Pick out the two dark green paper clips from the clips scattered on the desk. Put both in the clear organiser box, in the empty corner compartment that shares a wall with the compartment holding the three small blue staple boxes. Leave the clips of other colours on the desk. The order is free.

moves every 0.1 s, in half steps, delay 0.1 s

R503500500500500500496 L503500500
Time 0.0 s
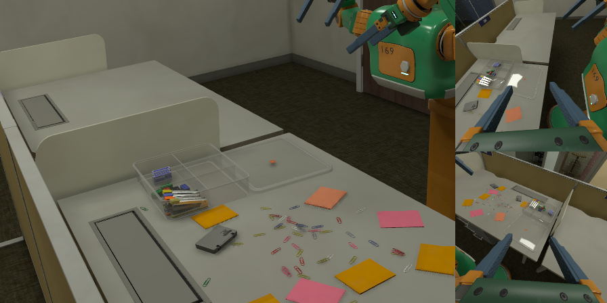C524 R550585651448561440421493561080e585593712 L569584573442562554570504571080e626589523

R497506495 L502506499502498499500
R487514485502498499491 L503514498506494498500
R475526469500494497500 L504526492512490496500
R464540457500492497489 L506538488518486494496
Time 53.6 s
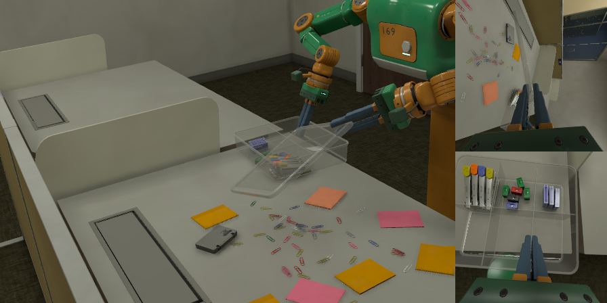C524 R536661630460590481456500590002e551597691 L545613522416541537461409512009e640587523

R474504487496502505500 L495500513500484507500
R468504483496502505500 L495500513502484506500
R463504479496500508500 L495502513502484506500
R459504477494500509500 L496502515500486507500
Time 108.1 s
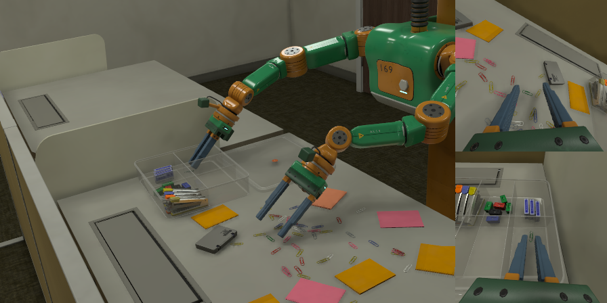C524 R459666602437573474462501593016e537610649 L507660508431562462431459559050e600620537

hold
hold
hold
R507484503
R510466503
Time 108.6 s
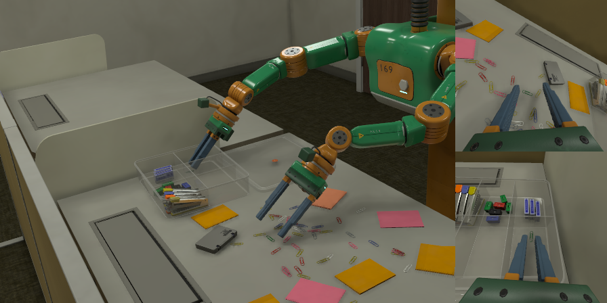C524 R459665602437573474462501593016e537610649 L507660508431562462431459559050e600620537

R513446505
R520428508500500500503e494456526 Le495502503
R533418511500496500500e496450540
R546420514500492500507e502452550
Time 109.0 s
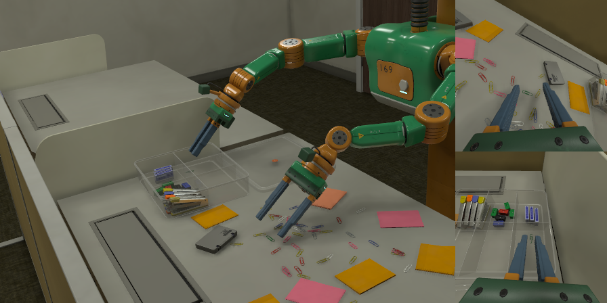C524 R462652603437573474462501593019e536600657 L507660508431562462431459559050e600620537

R570444519502486499500e508466566
R589474522502480499504
R595488523502478499500
R592496523502478499504
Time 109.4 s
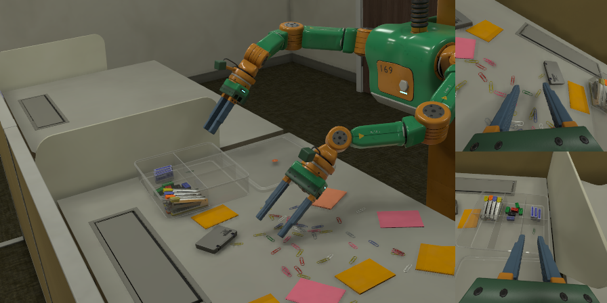C524 R475642606439573468454500589027e538596670 L507660508431562463431459559050e600620537

R583500520500480497500
R573500517502484496500
R561502513502486496500
R550502511502488499503
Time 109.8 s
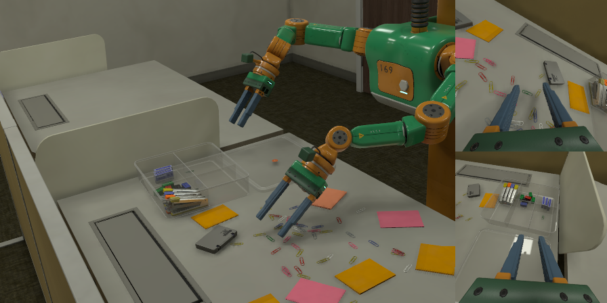C524 R495641611445573460441500581031e544596685 L507659508431562462431459559050e600620537

R539500509502490499500
R529500506500492497500
R517500503
R507500500
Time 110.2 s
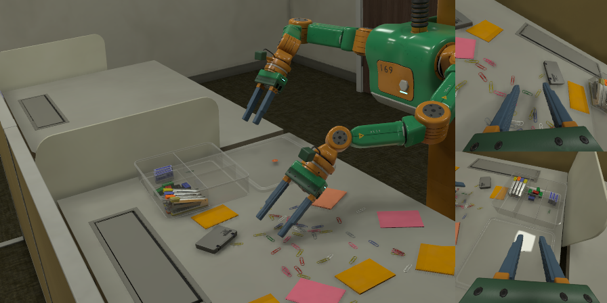C524 R502641613448574456436500577034e546597688 L507659508431562462431459559050e600620537

hold
hold
hold
hold
L501500502500500500460
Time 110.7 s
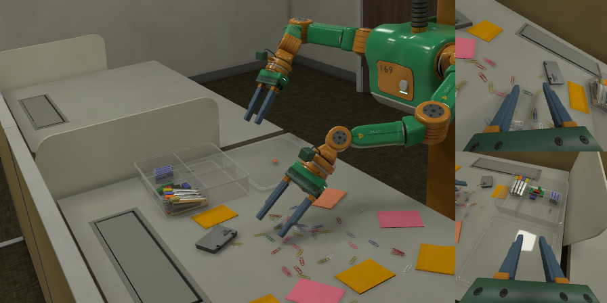C524 R502641612449574456436501576034e546597688 L507660508431562462431459559050e600620537

L500502503500500500460
L499504506500500500465
L499506506
L498506504
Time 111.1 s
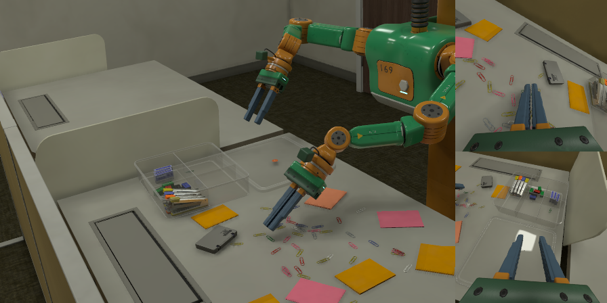C524 R502641612449574456436501576034e546597688 L507660509431562462431459559000e599620538

L497504507
L497504507
L498504504
L500506503
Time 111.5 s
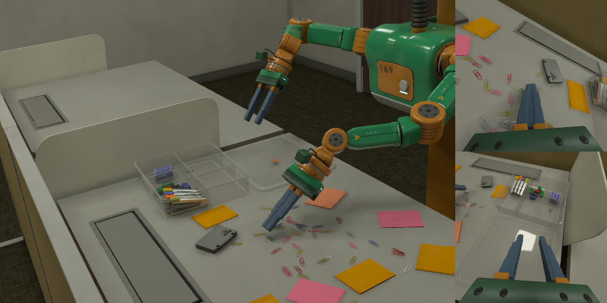C524 R502641612449574456436501576034e546597688 L506662510431562462431459559000e598620539

L502508503
L504508502
L503508500
L503508500
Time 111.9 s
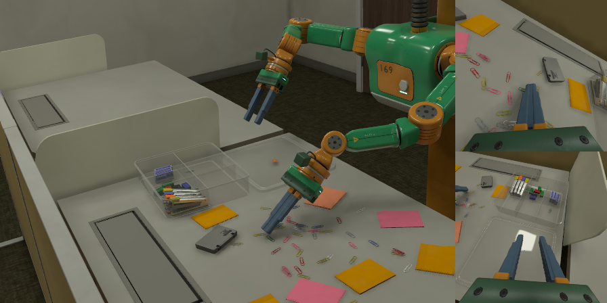C524 R502641612449574456436501576034e546597688 L505663510431562462431459559000e598621539

L503510500
L503510500
L504510502
L503498500
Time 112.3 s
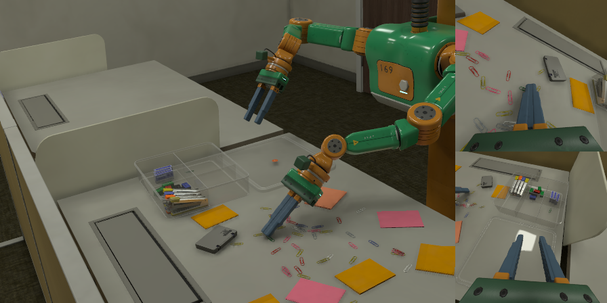C524 R503641613449574456436501576034e546597688 L505665510431562462431459559000e597622540

hold
hold
hold
hold
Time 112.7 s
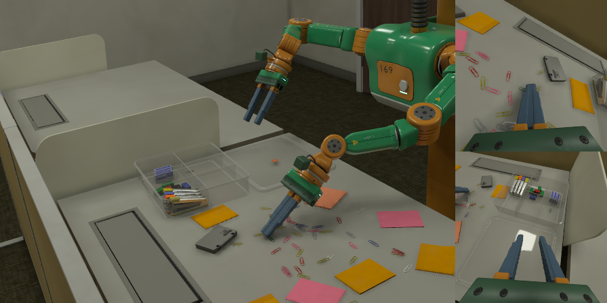C524 R502641612449574456436501576034e546597688 L505665510431562462431459559000e597622540

hold
L504504502
L504508502
hold
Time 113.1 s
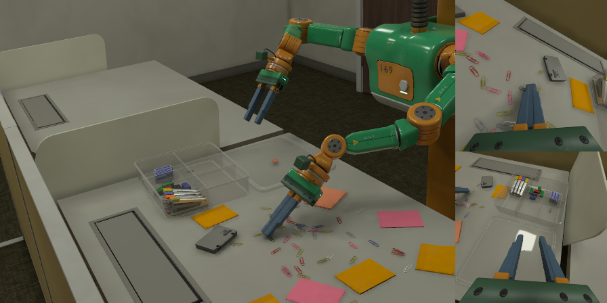C524 R502641613449574456436501576034e546597688 L505665510431562462431459559000e597622540

hold
hold
L507508503
L511508505
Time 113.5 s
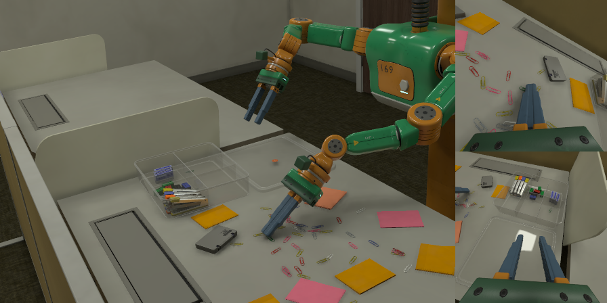C524 R502641613449574456436501576034e546597688 L505665510431561462431459560000e597622540

L513508508
L517508510
L518508512
L515508514
